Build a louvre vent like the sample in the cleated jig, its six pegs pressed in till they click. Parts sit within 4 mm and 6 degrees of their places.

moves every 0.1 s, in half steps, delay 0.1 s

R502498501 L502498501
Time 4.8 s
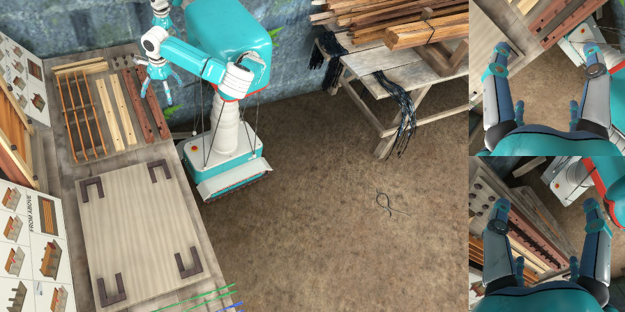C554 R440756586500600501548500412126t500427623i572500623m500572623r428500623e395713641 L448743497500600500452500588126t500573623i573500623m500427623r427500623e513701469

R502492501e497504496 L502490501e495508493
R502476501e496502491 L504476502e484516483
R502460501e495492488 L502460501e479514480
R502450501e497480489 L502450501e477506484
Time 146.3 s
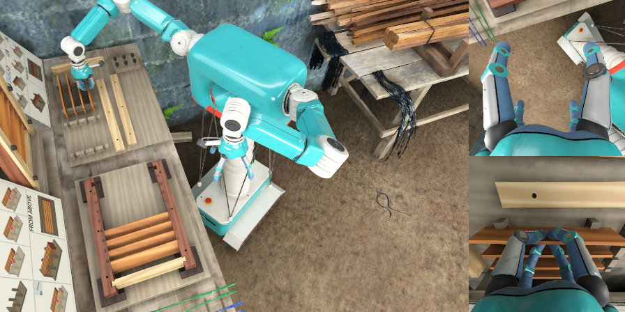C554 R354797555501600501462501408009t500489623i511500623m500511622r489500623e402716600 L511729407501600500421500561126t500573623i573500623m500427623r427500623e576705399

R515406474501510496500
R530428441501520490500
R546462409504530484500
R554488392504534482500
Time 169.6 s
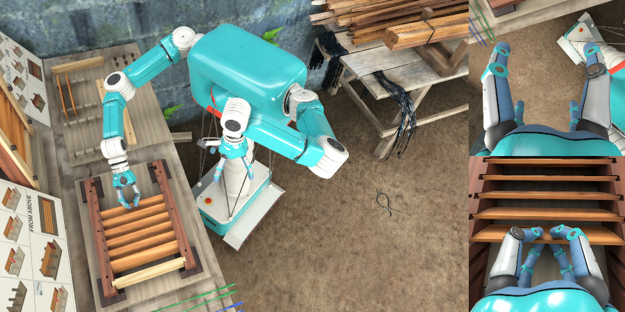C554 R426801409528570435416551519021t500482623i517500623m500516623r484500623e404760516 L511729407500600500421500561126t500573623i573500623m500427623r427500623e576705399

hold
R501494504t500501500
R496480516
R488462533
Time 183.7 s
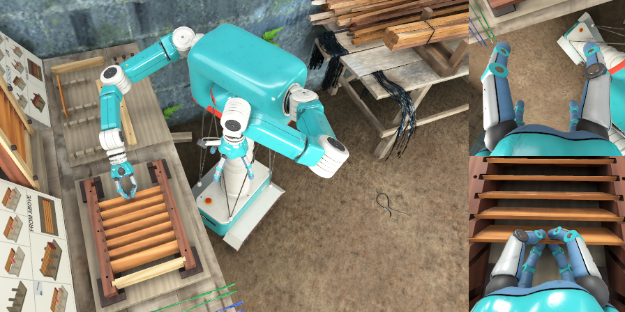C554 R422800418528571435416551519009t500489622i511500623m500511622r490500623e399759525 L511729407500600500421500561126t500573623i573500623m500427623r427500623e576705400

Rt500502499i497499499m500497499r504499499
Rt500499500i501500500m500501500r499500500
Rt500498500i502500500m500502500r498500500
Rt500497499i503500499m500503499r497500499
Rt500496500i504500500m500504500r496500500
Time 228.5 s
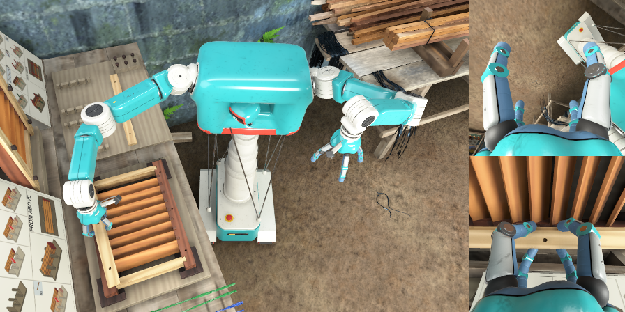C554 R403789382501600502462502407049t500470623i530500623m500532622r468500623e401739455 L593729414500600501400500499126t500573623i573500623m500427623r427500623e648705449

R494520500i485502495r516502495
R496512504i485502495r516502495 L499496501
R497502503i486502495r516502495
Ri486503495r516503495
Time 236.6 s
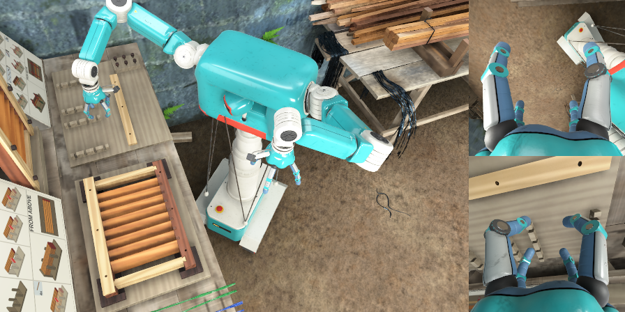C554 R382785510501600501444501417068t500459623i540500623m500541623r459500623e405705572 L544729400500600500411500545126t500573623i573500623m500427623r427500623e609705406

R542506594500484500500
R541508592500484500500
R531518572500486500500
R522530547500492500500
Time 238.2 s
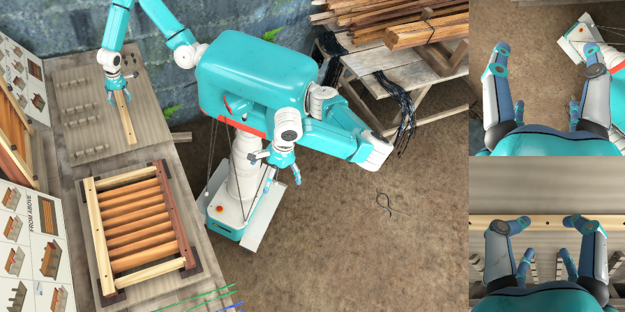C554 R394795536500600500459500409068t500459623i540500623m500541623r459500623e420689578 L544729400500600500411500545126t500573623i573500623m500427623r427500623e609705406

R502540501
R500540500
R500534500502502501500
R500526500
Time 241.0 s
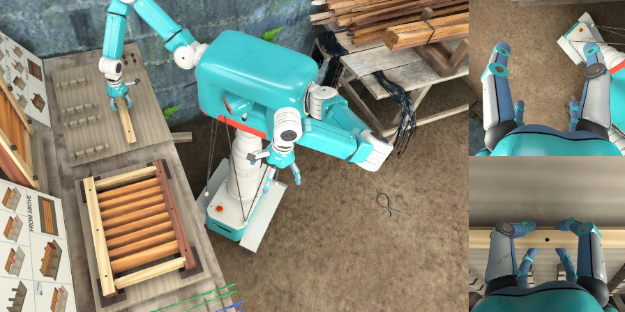C554 R394802535501600501459501409049t500468622i532500622m500531622r469500622e414694576 L544729400500600500411500545126t500573623i573500623m500427623r427500623e609705406

R518410458
R532436424
R541466404
R548490396e432562477
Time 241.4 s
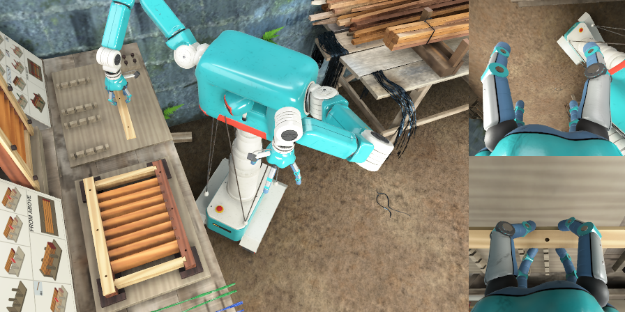C554 R399785524500600501459501409049t500468622i532500622m500531622r469500622e421687578 L544729400500600500411500545126t500573623i573500623m500427623r427500623e609705406

R555500394
R556500394499500497500
R559500400
R558498403e425654416
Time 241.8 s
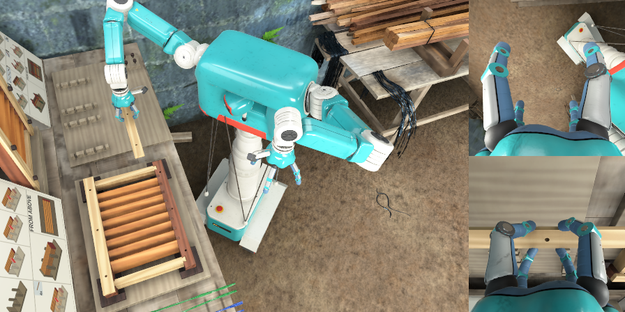C554 R410785501501600501459502409049t500468622i532500622m500531622r469500622e404706571 L544729400500600500411500545126t500573623i573500623m500427623r427500623e609705406

R561498400e446630385
R562498396e467600365
R560500396e488580361
R558500397e503560364
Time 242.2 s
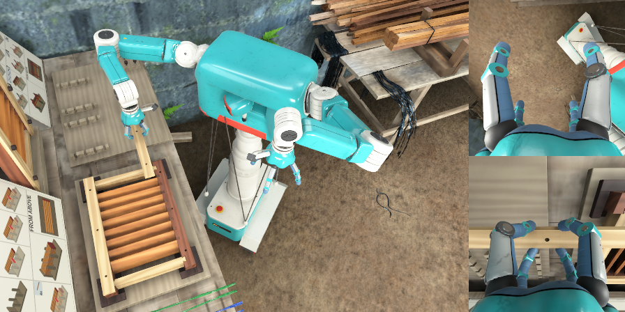C554 R422785479501600501459501409049t500468622i532500622m500531622r469500622e392735548 L544729400500600500411500545126t500573623i573500623m500427623r427500623e609705406

R560500398
R558500395
R558498395e536504381
R558498397e542490388
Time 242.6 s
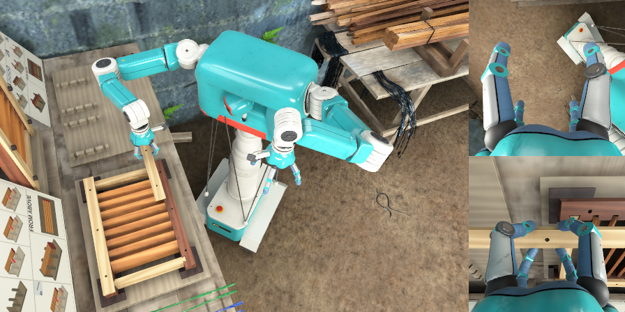C554 R435786456501600501459502409049t500468622i532500622m500531622r469500622e395745519 L544729400500600500411500545126t500573623i573500623m500427623r427500623e609705406

R556496396
R556500396
R556498396
R556498396
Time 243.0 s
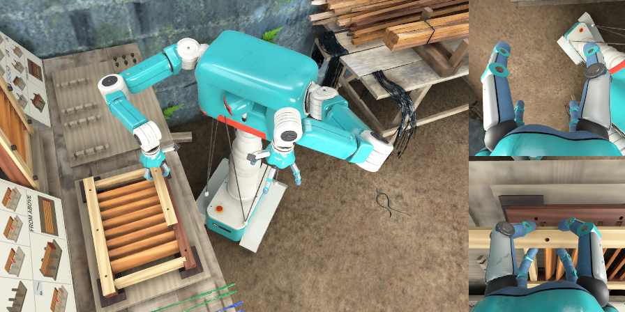C554 R447786434501600502459502409049t500468622i532500622m500531622r469500622e405744496 L544729400500600500411500545126t500573623i573500623m500427623r427500623e609705406

R556498396
R553500398
R546508412498500499500
R537516432
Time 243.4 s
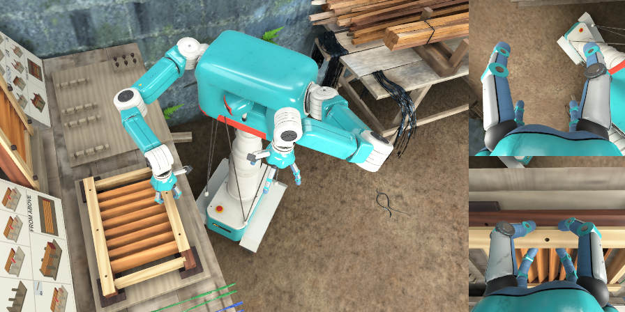C554 R458787411501600502459502409049t500468622i532500622m500531622r469500622e423743477 L544729400500600500411500545126t500573623i573500623m500427623r427500623e609705406

R521524463
R506524487
R498516499
R499504502
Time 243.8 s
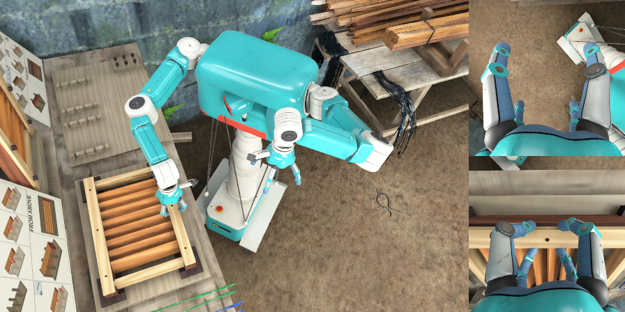C554 R462792404501600501459502409049t500468622i532500622m500531622r469500622e434743470 L544729400500600500411500545126t500573623i573500623m500427623r427500623e609705406

hold
hold
hold
hold
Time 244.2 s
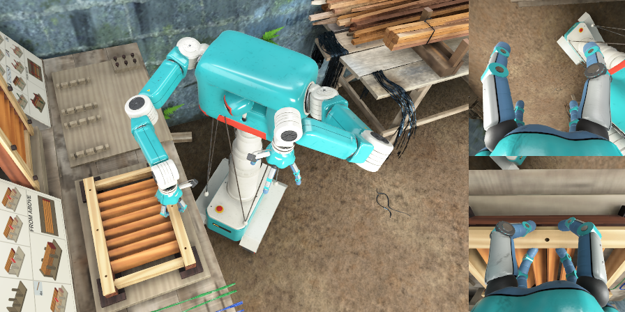C554 R462793404501600501459501409049t500468622i532500622m500531622r469500622e433744470 L544729400500600500411500545126t500573623i573500623m500427623r427500623e609705406

hold
R499498502
R499500504
R499504504
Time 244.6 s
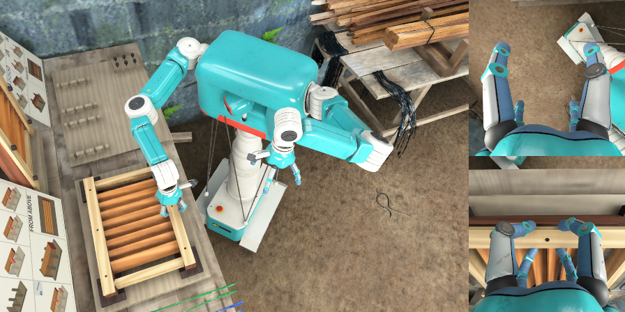C554 R462793404501600501459501409049t500468622i532500622m500531622r469500622e433744471 L544729400500600500411500545126t500573623i573500623m500427623r427500623e609705406

R499504502
R499504502
R501504503
R501504503
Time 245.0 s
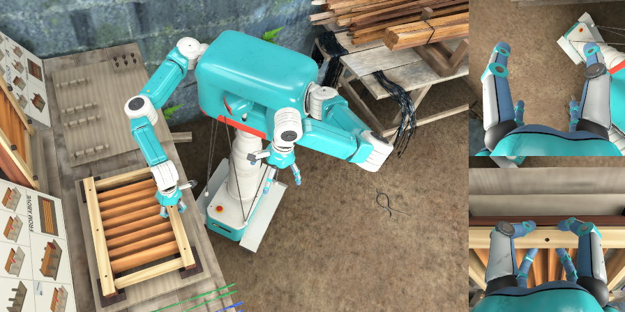C554 R461795404501600501459501409049t500468622i532500622m500531622r469500622e433745471 L544729400500600500411500545126t500573623i573500623m500427623r427500623e609705406

R502504501
hold
R501500503
hold
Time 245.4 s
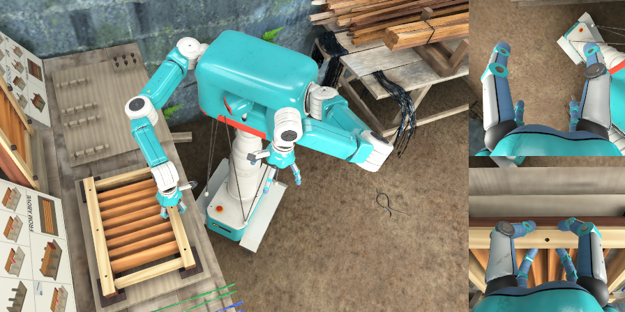C554 R461796404501600501459501409049t500468622i532500622m500531622r469500622e433746471 L544729400500600500411500545126t500573623i573500623m500427623r427500623e609705406

hold
Rt500508498i487500497m500487496r511500497
Rt500503499i495500499m500495499r504500499
Rt500499500i501500500m500501500r499500500
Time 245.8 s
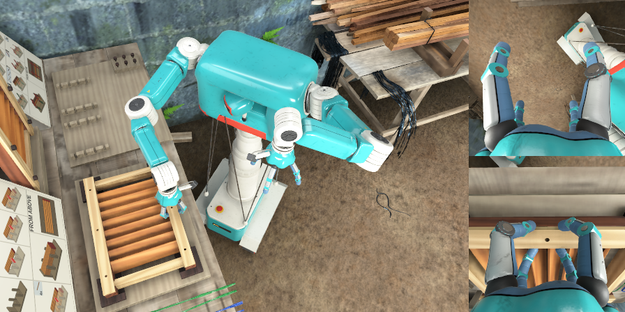C554 R461796404501600501459501409049t500468622i532500623m500531622r469500622e433746471 L544729400500600500411500545126t500573623i573500623m500427623r427500623e609705406

Rt500498500i502500500m500502500r498500500
Rt500497500i503500500m500503500r497500500
Rt500496500i504500500m500504500r496500500
Rt500493500i507500500m500507500r493500500
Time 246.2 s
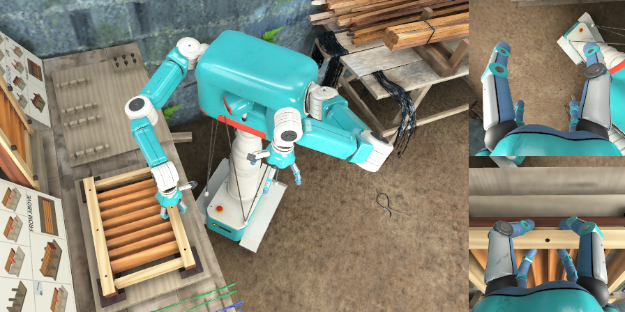C554 R461796405501600501459501409055t500465623i535500623m500534623r466500622e433746471 L544729400500600500411500545126t500573623i573500623m500427623r427500623e609705406

Ri505500500
hold
Rm500502501r498500501
R500494500t500500501
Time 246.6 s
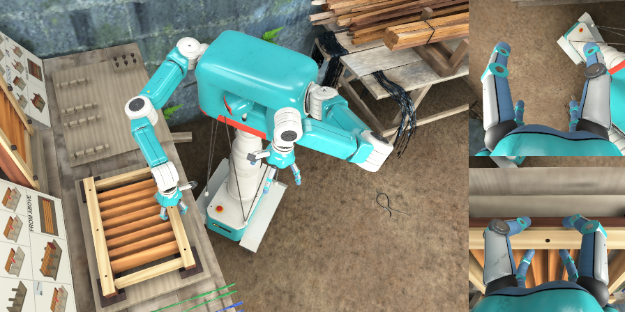C554 R461796405501600501459501409067t500459623i540500623m500540623r460500622e433746471 L544729400500600500411500545126t500573623i573500623m500427623r427500623e609705406

R499476502
R498456506
R485442527500498500500e468470514
R468442552500496500500
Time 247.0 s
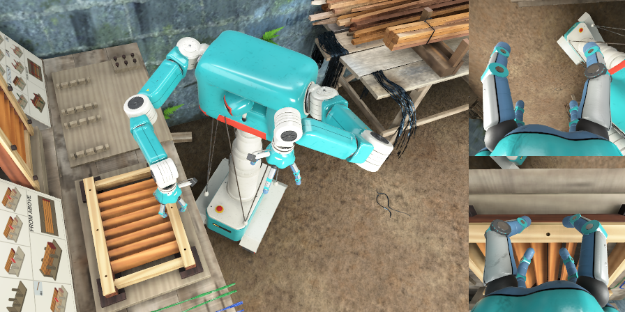C554 R461790405501600501459501409068t500459623i540500623m500541623r459500623e433744471 L544729400500600500411500545126t500573623i573500623m500427623r427500623e609705406

R451462578500494500500
R440486596502492501500
R437496601502492501500
R437498601500492500500
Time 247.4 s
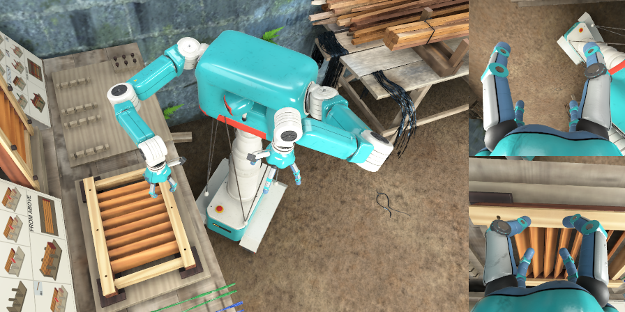C554 R450784422501600501464501407068t500459623i540500623m500541623r459500623e417742482 L544729400500600500411500545126t500573623i573500623m500427623r427500623e609705406

R435498600500492500500
R435498600500492500500
R437498601503492499500
R437498601502492501500
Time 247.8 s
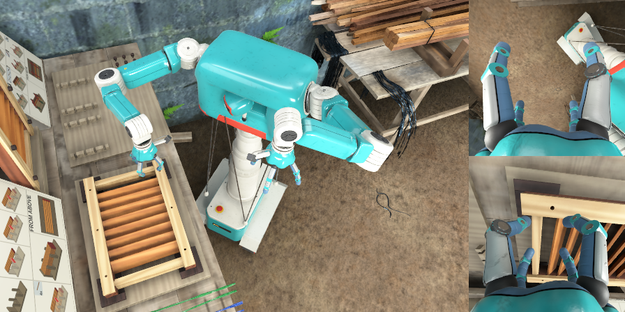C554 R436784444501600500469500405068t500459623i540500623m500541623r459500623e401743502 L544729400500600500411500545126t500573623i573500623m500427623r427500623e609705406

R437496601502492501500e460476613
R437496599500494500500e468468620
R446498585500494500500
R457498572502494501500
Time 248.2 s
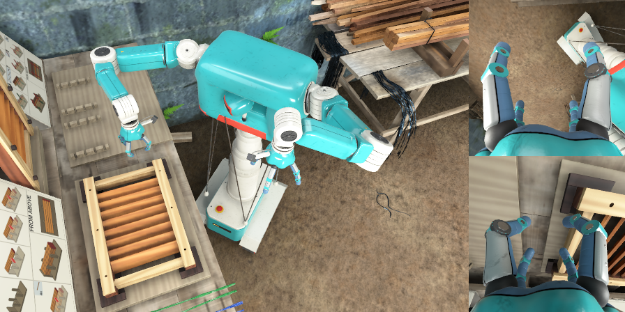C554 R422784465501600500474501403068t500459623i540500623m500541623r459500623e392739527 L544729400500600500411500545126t500573623i573500623m500427623r427500623e609705406

R468498551
R478498533500498500500
R490498518
hold
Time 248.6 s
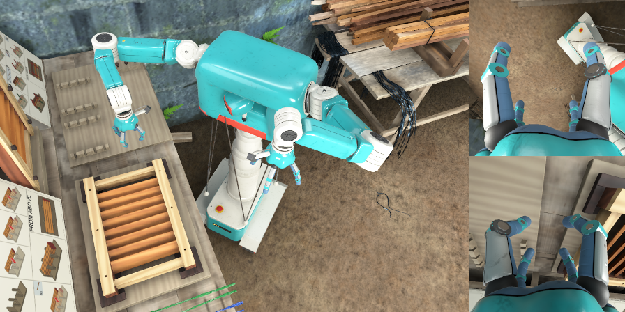C554 R416784475501600501477501403068t500459623i540500623m500541623r459500623e391734541 L544729400500600500411500545126t500573623i573500623m500427623r427500623e609705406

hold
hold
hold
hold
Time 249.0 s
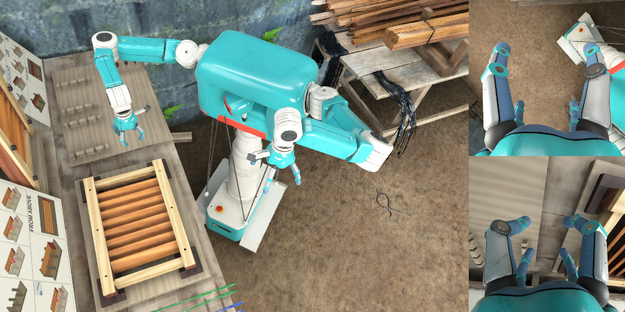C554 R416784475501600501477501403068t500459623i540500623m500541623r459500623e391733543 L544729400500600500411500545126t500573623i573500623m500427623r427500623e609705406

B498500492
B495500478
R501496504 L501496504 B493500460
R500496506 B490499445
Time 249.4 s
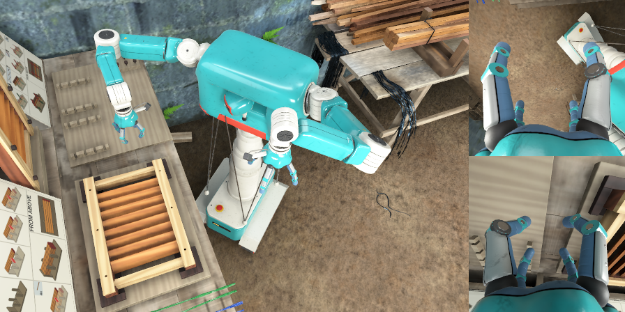C554 R416784480501600501473501404068t500459623i540500623m500541623r459500623e393733547 L540729401500600501412500548126t500573623i573500623m500427623r427500623e607705405

L498498501 B488498436
R500498502 B487496429
B488495429
L500498500 B488493431
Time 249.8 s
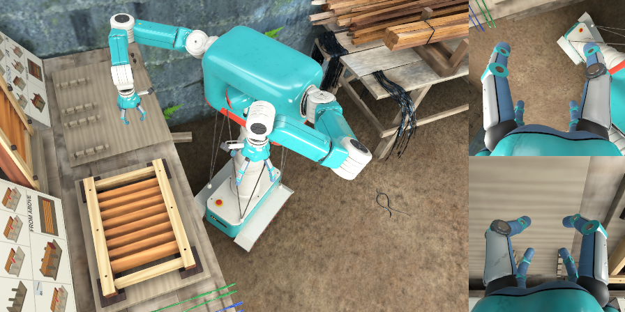C554 R415784504501600501458501409068t500459623i540500623m500541623r459500623e403733572 L525729406500600500421500562126t500573623i573500623m500427623r427500623e592705398

B490491438
B493489453
B496487474
R500498496 L502498498
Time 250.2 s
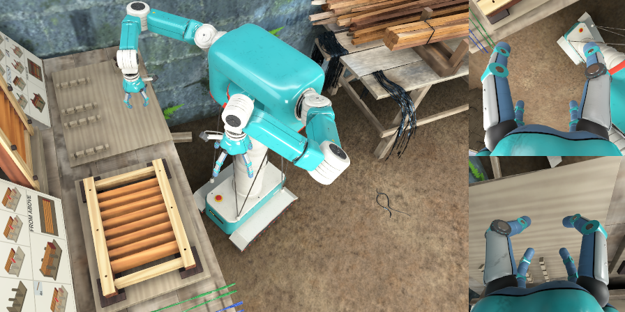C554 R416784523501600501446501416068t500459623i540500623m500541623r459500623e415733594 L511729410501600500431500572126t500573623i573500623m500427623r427500623e576705394

R502498496
L506496502
hold
hold
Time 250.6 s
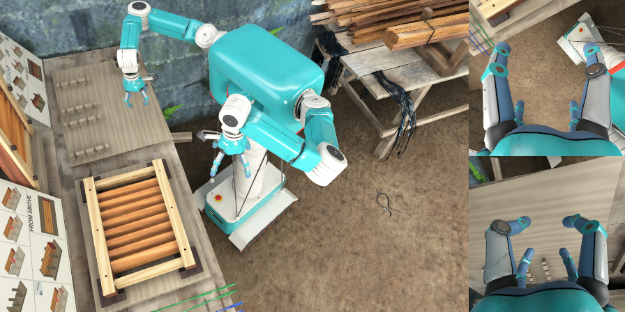C554 R416784524501600501445501416068t500459623i540500623m500541623r459500623e416733596 L510729410500600500431500573126t500573623i573500623m500427623r427500623e574705393

R497498520500498500500t500504500i497500501m500496500r503500500 B500500500
R491498546t500512500i489500501m500488500r512500500
R484500572500496500500t500512500i488500500m500488500r512500500
R482498594500494500500t500513500i487500500m500487500r513500500
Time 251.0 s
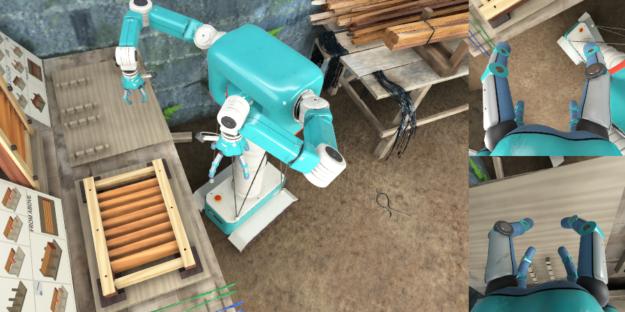C554 R414785529501600501446501416054t500467624i535500624m500535624r465500624e417731600 L509730409501600500431500573126t500573623i573500623m500427623r427500623e573705392

R481496607498492502500t500511500i487500500m500487500r513500500
R477500607500492502500t500506500i494500500m500494500r506500500
R475500607500492500500t500504499i494500499m500494499r506500499
R475500611500492500500t500504498i494500498m500494498r505500498
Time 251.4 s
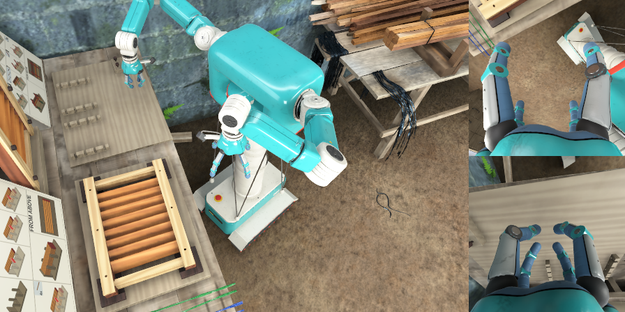C554 R410785552501600501451501413031t500478624i523500624m500523624r477500624e432714616 L510729410501600500431500573126t500573623i573500623m500427623r427500623e574705393

R477498611500494502500t500508497i489500496m500489496r510500496
R477498609500494500500t500501499i497500499m500497499r502500499
R475500607500492500500t500504499i494500498m500494498r506500498e548462511
R475500607500492500500t500496502i505500502m500504502r497500502
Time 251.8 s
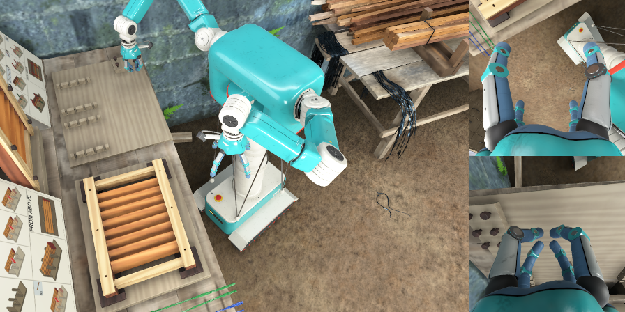C554 R405785576501600500455500411019t500483621i515500621m500515621r483500621e447697620 L510729410501600500431500573126t500573623i573500623m500427623r427500623e574705393

R477500611500492502500t500497502
R479500607500492502500i505500502m500505502
R480506591502494500500
R484512570502494500500
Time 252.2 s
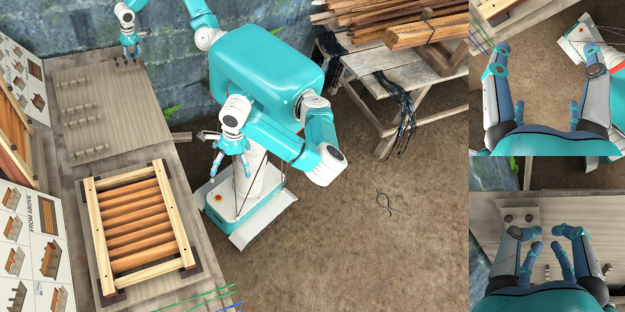C554 R399786598500600500460500408025t500480623i519500623m500519623r481500623e455692622 L510729410500600500431500573126t500573623i573500623m500427623r427500623e574705393

R491520540
R498520514
R502514504
hold
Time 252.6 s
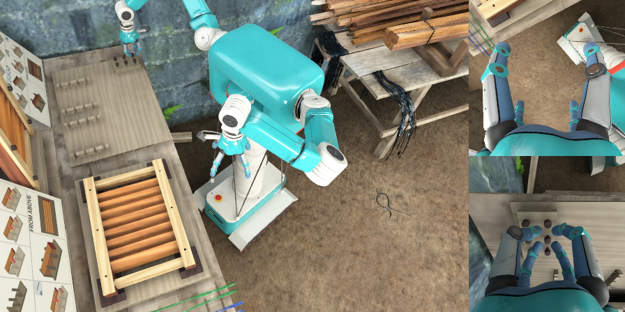C554 R398790606500600500462500408026t500480623i519500623m500519623r481500623e454694623 L510729410500600500431500573126t500573623i573500623m500427623r427500623e574705393

hold
hold
hold
hold
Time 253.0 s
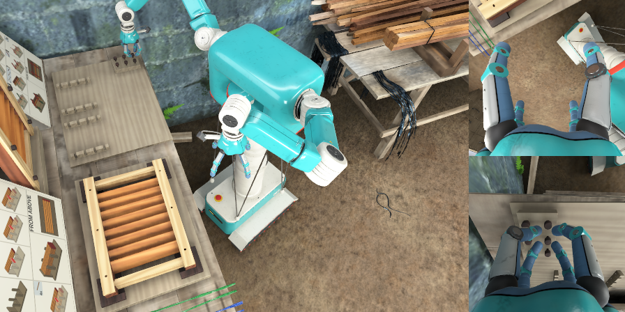C554 R398790606500600500462500408026t500480623i519500623m500519623r481500623e454694623 L510729410500600500431500573126t500573623i573500623m500427623r427500623e574705393

hold
hold
hold
R500498498
